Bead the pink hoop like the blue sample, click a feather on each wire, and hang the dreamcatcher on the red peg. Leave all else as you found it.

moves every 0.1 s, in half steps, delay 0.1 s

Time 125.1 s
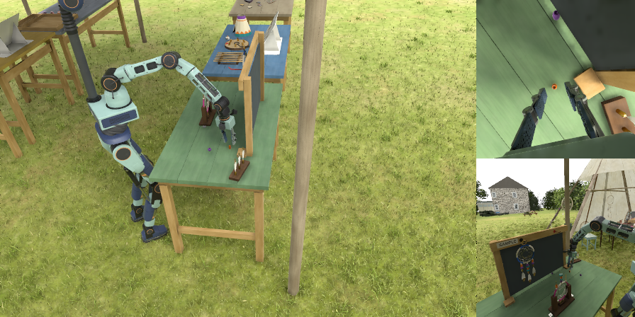C538 R473820707508598516588500453046e403697722

R497536506
R498542504
R500538502
R500528502
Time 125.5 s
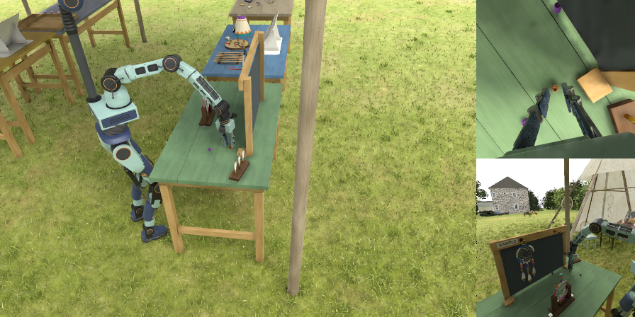C538 R472828707508598516588500453031e404703721

R500518502
hold
hold
R500500500500500500478
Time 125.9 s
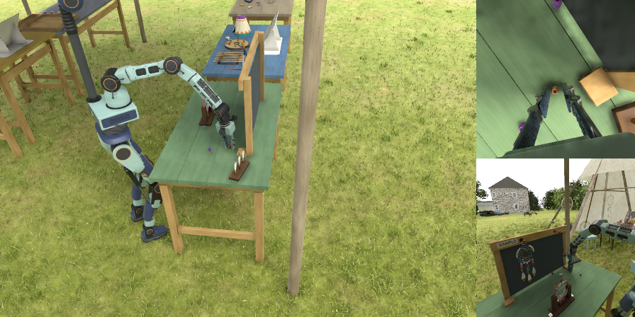C538 R472830707508598516588500453031e405704721

hold
hold
hold
hold
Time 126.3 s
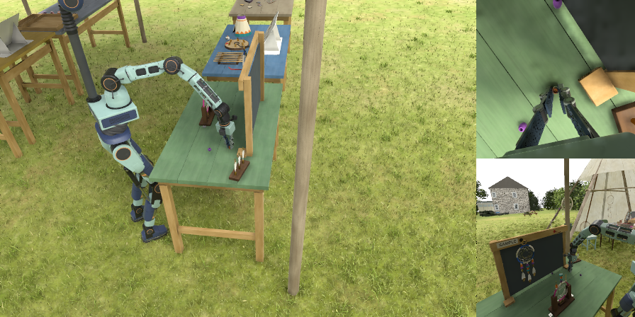C538 R472830707508598516588500453014e405704721

hold
R500500500500500500494
hold
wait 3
R492472517
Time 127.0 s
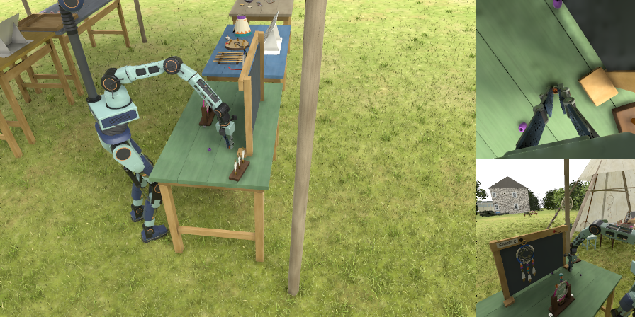C538 R472830708508598516588500453014e405704721

R482444536
R472430557
R462432573
R460432578
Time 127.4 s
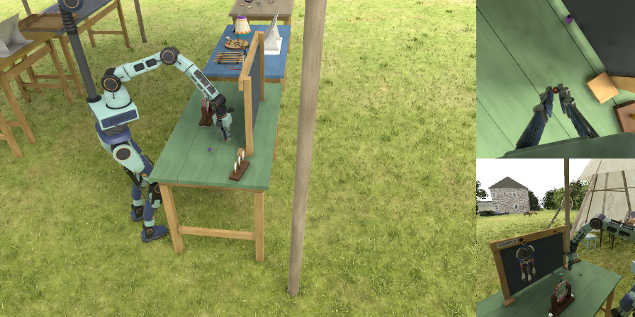C538 R466817718509598516588499453014e400688729

R458432580
R458432578
R458432578
R460432580
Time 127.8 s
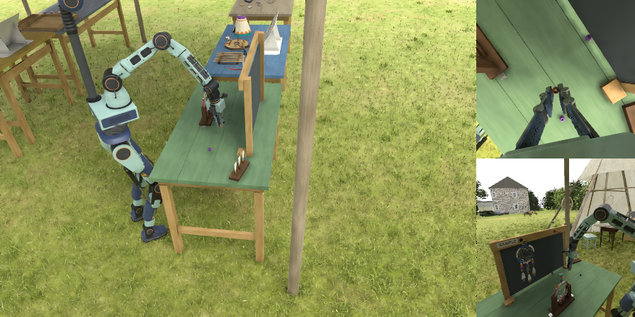C538 R458804733509598516588499453014e392676737

R460432580
R458434578
R458434578
R460432578
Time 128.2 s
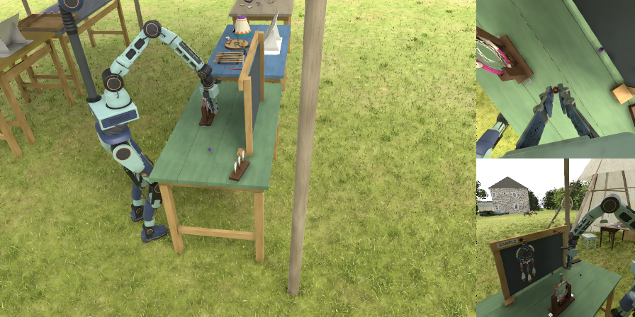C538 R448788752509598516588499453014e376660748

R460432578
R460432578
R460434578
R465442569
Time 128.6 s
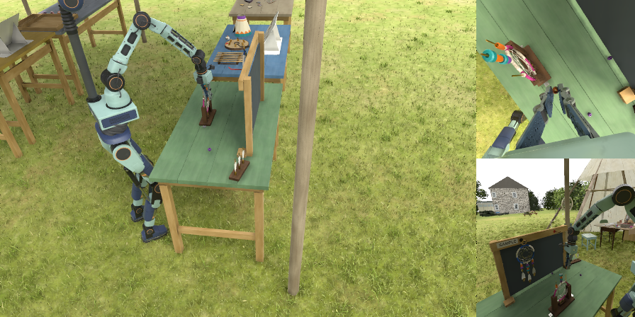C538 R439773769509598516588499453014e362652754

R472454553
R485474531
R495490512
hold
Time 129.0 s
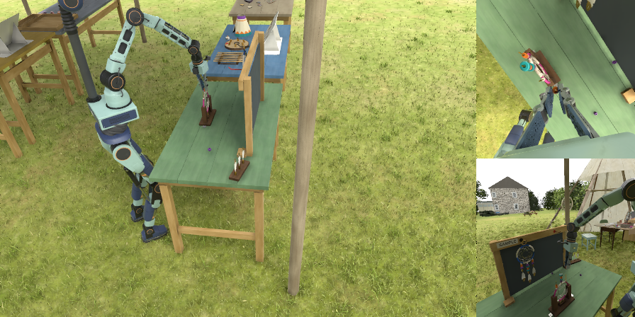C538 R434767776508598515588500453014e356649755

R500500502
hold
R500500500
hold
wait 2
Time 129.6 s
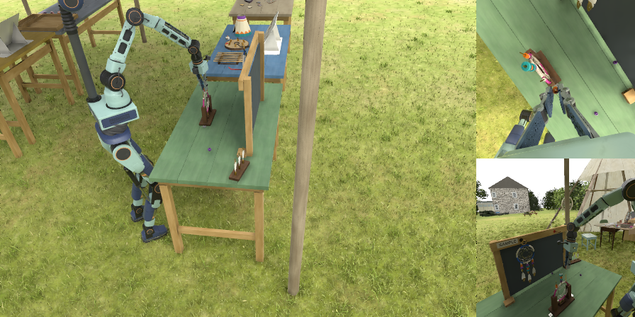C538 R434766776508598516588500453014e356649755

R492504521
R482508540
R477512548
R480514542
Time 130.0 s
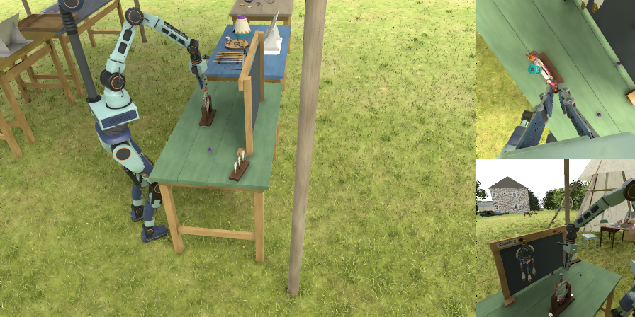C538 R431768783508598515588500453014e355649758

R487516527
R495518512
R498524504
R500532500
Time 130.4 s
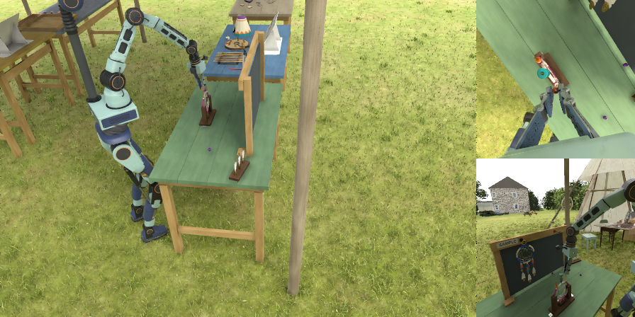C538 R429771786508598515588500453014e354650760

R500542500
R500548500
R500542498
R500532498
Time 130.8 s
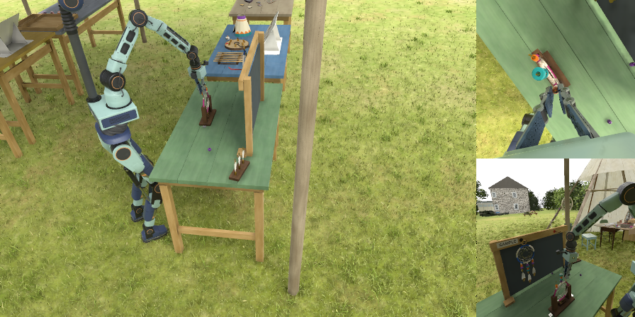C538 R429781786508598515588500453014e359654762

R500516500
hold
hold
hold
R502500500500500500510
